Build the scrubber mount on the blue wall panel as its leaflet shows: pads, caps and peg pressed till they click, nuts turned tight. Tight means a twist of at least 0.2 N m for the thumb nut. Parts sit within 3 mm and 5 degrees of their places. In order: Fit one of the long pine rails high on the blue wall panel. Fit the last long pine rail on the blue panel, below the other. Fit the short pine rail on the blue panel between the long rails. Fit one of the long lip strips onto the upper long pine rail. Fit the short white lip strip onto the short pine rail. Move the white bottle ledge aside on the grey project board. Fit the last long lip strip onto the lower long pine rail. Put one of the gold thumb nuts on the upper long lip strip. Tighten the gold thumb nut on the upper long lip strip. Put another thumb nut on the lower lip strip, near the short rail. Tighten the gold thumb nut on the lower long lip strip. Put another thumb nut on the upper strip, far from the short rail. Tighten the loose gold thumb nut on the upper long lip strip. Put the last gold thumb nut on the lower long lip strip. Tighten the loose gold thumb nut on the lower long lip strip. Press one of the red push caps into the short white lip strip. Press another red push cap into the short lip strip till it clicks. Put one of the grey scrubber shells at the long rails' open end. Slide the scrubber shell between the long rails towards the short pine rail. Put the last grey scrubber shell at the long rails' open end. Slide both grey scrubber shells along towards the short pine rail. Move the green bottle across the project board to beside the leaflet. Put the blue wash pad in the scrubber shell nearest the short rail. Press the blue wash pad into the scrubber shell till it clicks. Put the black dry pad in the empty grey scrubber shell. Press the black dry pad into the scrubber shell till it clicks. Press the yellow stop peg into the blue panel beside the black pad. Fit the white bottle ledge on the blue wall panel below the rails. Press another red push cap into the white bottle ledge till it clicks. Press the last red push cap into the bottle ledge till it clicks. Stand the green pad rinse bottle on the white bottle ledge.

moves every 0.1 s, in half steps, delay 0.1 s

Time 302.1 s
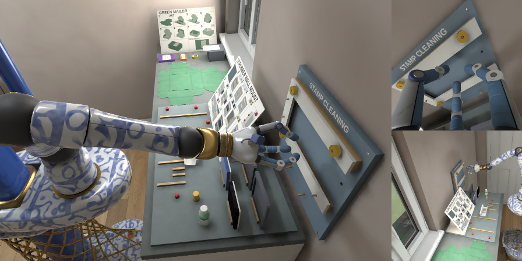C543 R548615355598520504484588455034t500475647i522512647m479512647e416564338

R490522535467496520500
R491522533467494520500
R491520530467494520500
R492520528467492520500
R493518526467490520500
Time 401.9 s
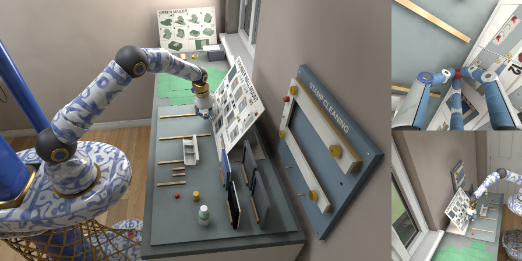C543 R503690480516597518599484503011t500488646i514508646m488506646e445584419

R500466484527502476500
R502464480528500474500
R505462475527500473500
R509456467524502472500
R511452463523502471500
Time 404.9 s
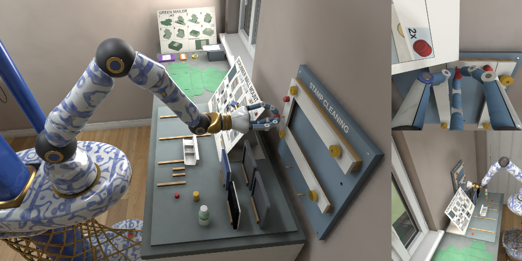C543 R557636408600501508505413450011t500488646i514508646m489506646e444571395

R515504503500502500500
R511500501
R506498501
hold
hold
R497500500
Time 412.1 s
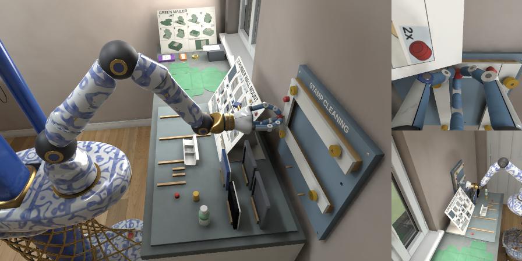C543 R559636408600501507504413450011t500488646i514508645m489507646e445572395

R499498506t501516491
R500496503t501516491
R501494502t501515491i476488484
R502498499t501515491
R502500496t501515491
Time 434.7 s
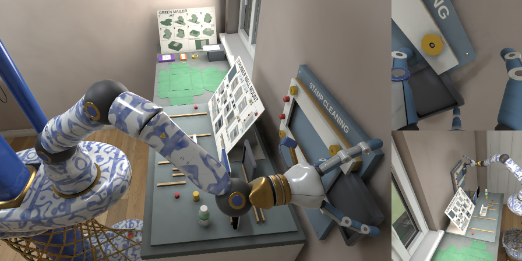C543 R573605325599497514510450414142t500408641i579546641m413550635e447577356

R491500533499486508500m504498503
R490500547499488506500m504497503
R489500559500490503500
R489500566500490500500
R489500569500492500500m500500501
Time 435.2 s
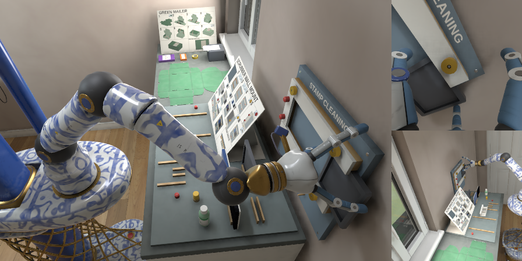C543 R570606338597501524521450416142t500408641i579546641m418548638e444572359

R490500573500494500500
R490500576500494500500
R490500576500492500500m501500500
R489500574500492500500m501499500
R490500576500494500500
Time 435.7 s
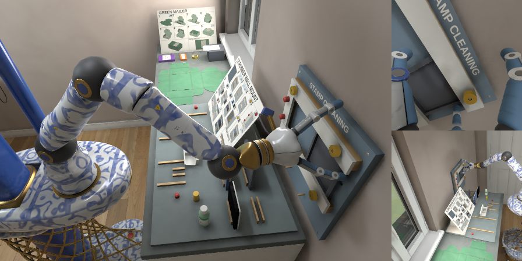C543 R568606356596500529525450417142t500408641i579546641m417548638e441568365

R490498576500494500500
R490500576501492502500
R490498576501492502500
R490500576500494500500e491490530
R492500569500494500500
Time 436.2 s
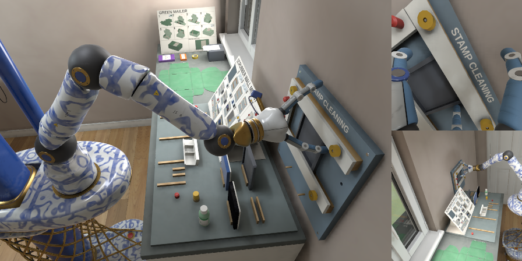C543 R565606376594500534530450418142t500408641i579546641m417548638e438564371

R492498556
R495500538500496500500
R498500525
R498500517
R499498514
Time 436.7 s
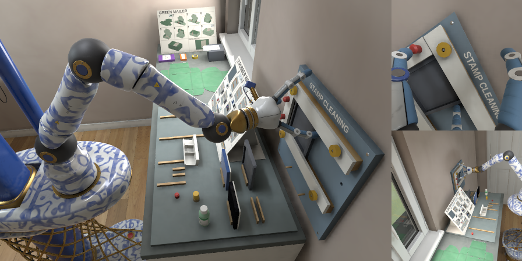C543 R564606388593500537532450420142t500408641i579546641m417548638e436563376

R498498510
hold
R495500497
R482500491
R473500489
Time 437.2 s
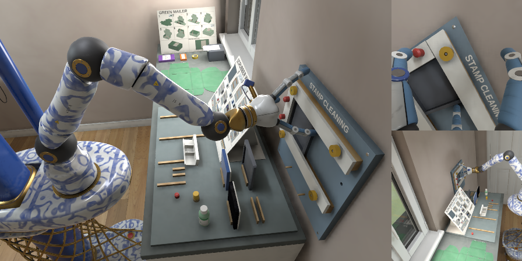C543 R563606389593500537532450420142t500408641i579546641m417548638e436562377

R469498487m502499502
R477498491m503498503
R489500496
hold
hold
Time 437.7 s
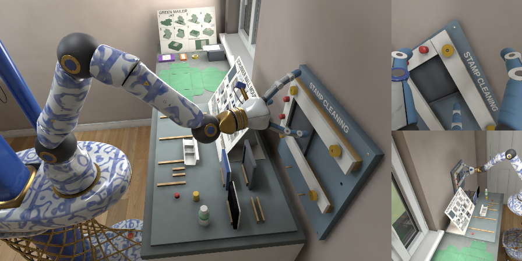C543 R557605387593500537532450419142t500408641i579546641m420546641e432560376

Rm501500500
R489502499t500504503i497498503m504498503
R467506498503500500500t500505502i493496503m509495504
R444520502508502501500t500502501i498499501m502499501
R429546512511506501500t500503501i494497503m505497503
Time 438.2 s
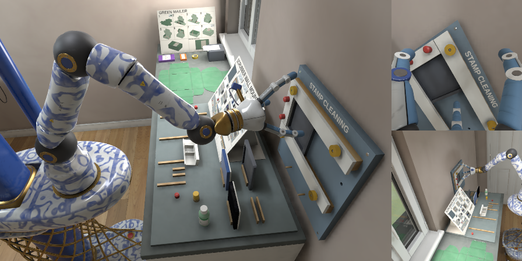C543 R553607387593500537532452419142t500412643i575543643m425543644e430559376

R430570519511508501500t500510504i486492506m513492505
R438586525508512501500t500499500i501500500m499500500
R448596528506516501500t500498499
R456602531500520500500t500495498i508505496e545528536
R470604530493524501500m496503498
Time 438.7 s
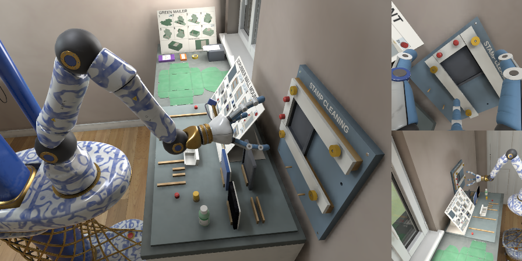C543 R536627392596498526523458412142t500414644i574542645m427542645e430559379

R487604529487526503500
R503590523487522503500
R517566514490514500500
R519538508
R510516502498502501500
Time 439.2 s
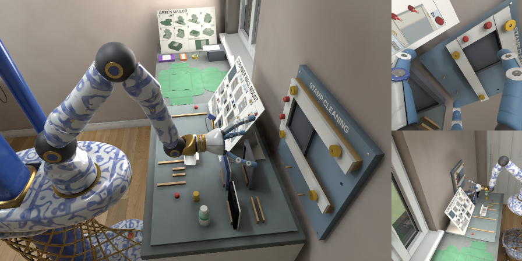C543 R536650397600500509508450414142t500414644i575544643m424544644e446572390

R503502500
hold
Rt500498499
R504506502
R511516504499502498500t500498499
R512522505t500497499
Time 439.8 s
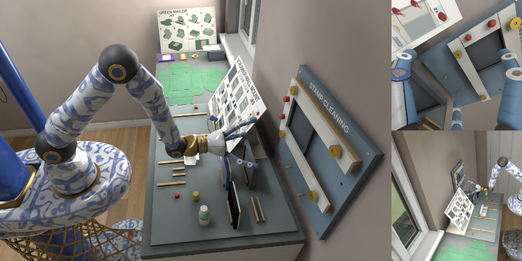C543 R537650397600501509509450414142t500414644i575544643m424544644e447573390

R507522505
R501524502
R500526500
R500530500t500499500
R500530500t500501500m500499500
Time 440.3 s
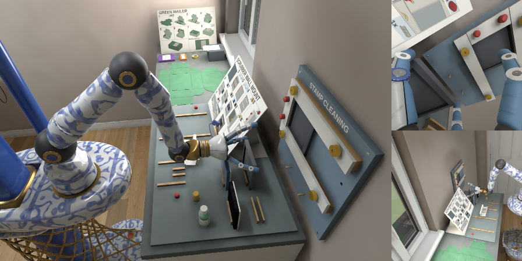C543 R538657398600500508507449414142t500411643i575544643m424544643e452579391

R499524498
R499512498
hold
hold
Rt500505503i497498502m504497503
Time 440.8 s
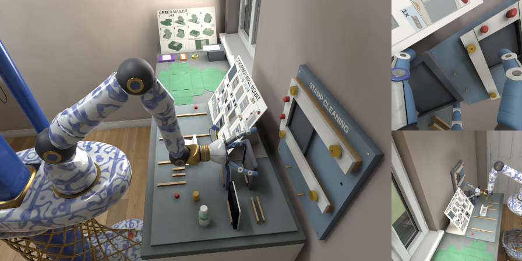C543 R538662398600500508507449414142t500412643i575544643m424544643e454582391

Rt500511503i492495503m509495503
Rt500508503i492495503m502499501
Rt500498499i493496502m499500499
Rt500496499i491495501m498500499
Ri489494501
Ri489494500m499500500
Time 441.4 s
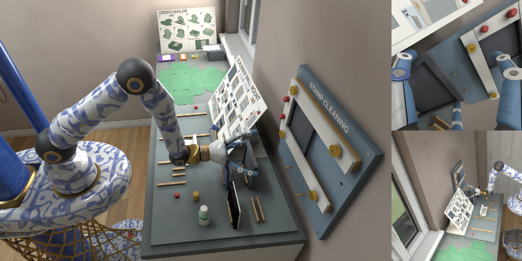C543 R538661398600501508508449414142t500413644i564537647m424545643e454582391

Ri490494500m498500500
Rt500507503i498499500m502498501
Rt500518506i488493501m515491506
Rt500507503i497498500m505497503
Rt500510503i492495500m509494504
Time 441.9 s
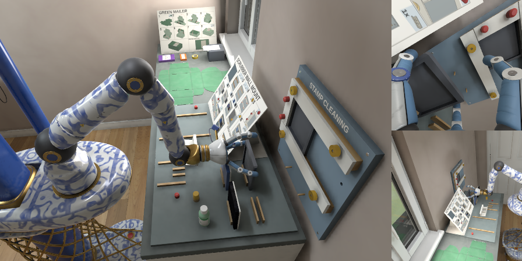C543 R538662398600501508508449414136t500418646i550529647m425545643e454582391

Rt500518505i484491499m520485508
Rt500528506i473485496m533478509
Ri477487496m532476509
Rt500531503i483490495m535471509
Ri492495497m530467508
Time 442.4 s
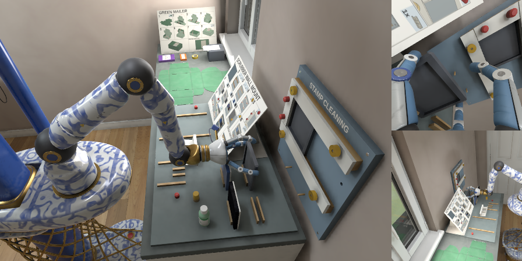C543 R538662398600501509508450414113t500420647i525515644m431549645e454582391

Ri497498499m528465508
hold
R500488500t500530504m526463508
R500472500
R499452498m526462508
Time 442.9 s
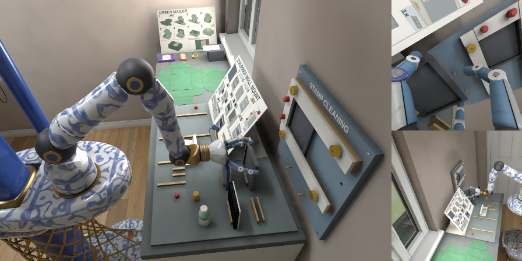C543 R538661398600501508508449414108t500422646i520512642m432551645e454581391

R501440494
R503430479502500499500
R506422454t501530504m527462508
R510422430
R512428415499498498500t501530504m527461508e459462463
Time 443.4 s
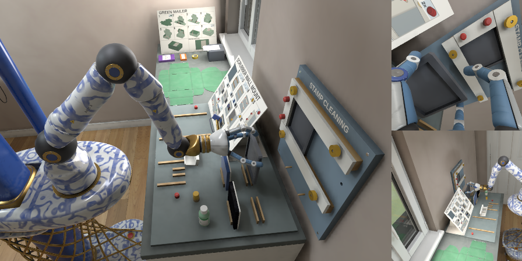C543 R539645393600500508507450414109t500421646i520512642m430550644e444570387

R516436406
R516444404500500497500
R515450399
R518454399t501531504m527461508
R520454395499500498500t501531504
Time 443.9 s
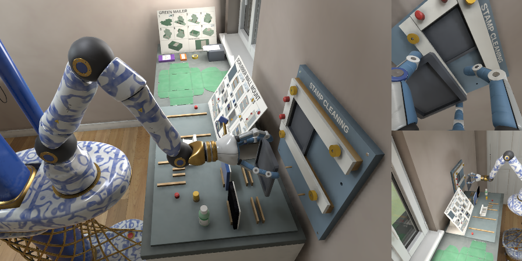C543 R543627366600498509507450414110t500421646i520512642m429549644e435562374

R523458396500498497500t501531504
R524462394t501531504
R526464396t501531504
R527462397t501531504m528461508
R531464399500500497500t501531504e519524463
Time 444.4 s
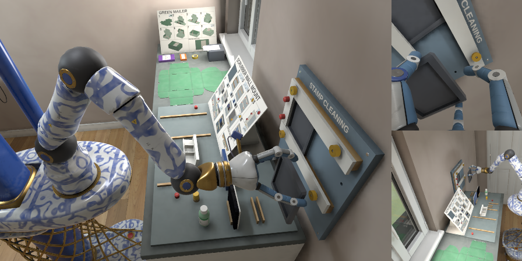C543 R550617338599497510508450414110t500421646i520512642m428548644e436565363

R537466400t501531504e526532463
R544468402t501531504m528461508
R555468413500500497500t501531504
R572472433t501531504
R574482467500502497500t501531504m528461508
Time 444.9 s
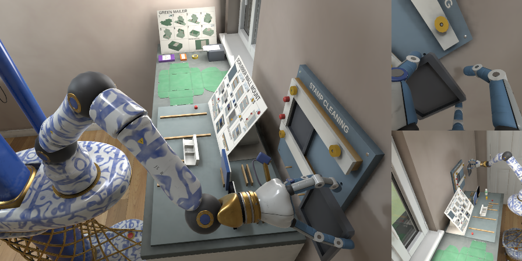C543 R560609315599496511508450414110t500421646i520512642m427548644e442573354

R561490502500502497500t501531504
R538494518t501531504
Rt501531504
Rt501531504m528461508
R500498503t501531504
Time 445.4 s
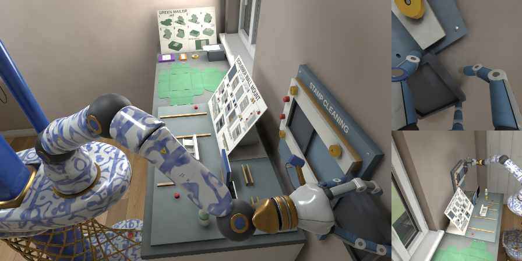C543 R573607313599495511507450414110t500421645i520512642m427548644e449582351

Rt501531504
Rt501531504
Rt501531504
R503496500499502496500t501531504
R507494502499504493500t501531504
